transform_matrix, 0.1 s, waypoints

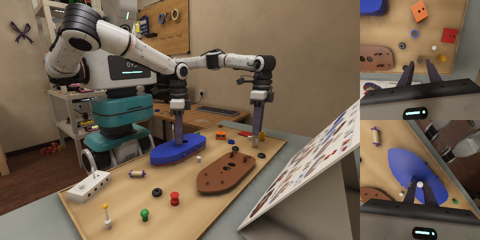R 396 20 887, 0 0 -100, -62 79 0, 23. L 607 255 904, 0 0 -100, -14 99 0, 40. Base. Camera 837 -449 1161, -65 70 -29, 74 67 -3
right matrix: -0.786 -0.618 -0.002 0.396 -0.618 0.786 -0.004 0.020 0.004 -0.002 -1.000 0.887; gripper: 0.023
left matrix: -0.989 -0.145 -0.003 0.607 -0.145 0.989 -0.001 0.255 0.003 0.000 -1.000 0.904; gripper: 0.040
base: 0.000 0.000 0.000

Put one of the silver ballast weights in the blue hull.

right matrix: -0.791 -0.611 0.000 0.396 -0.611 0.791 -0.003 0.020 0.002 -0.002 -1.000 0.886; gripper: 0.063
left matrix: -0.991 -0.137 0.000 0.606 -0.137 0.991 0.001 0.256 0.000 0.001 -1.000 0.903
